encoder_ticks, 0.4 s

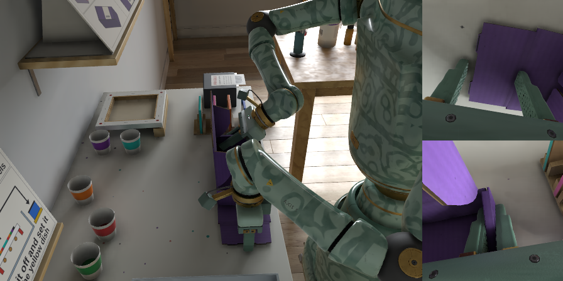R joints 86 19 -114 116 48 -107 147, 499 -49 829, 79 2 -62, 1 -100 -1, 9. L joints 47 46 -44 109 104 -124 90, 457 253 814, 0 -6 -100, 2 -100 6, 61. Torso joints 272. Base. Camera 509 770 1456, 3 -80 -60, -100 0 -4
3022,2267,750,3363,2589,835,3720,9,2584,2569,1542,3288,3227,643,3068,61,272,0,0,2048

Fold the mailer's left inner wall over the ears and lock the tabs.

3023,2268,748,3364,2583,837,3721,7,2587,2556,1533,3287,3221,644,3078,62,272,0,0,2048
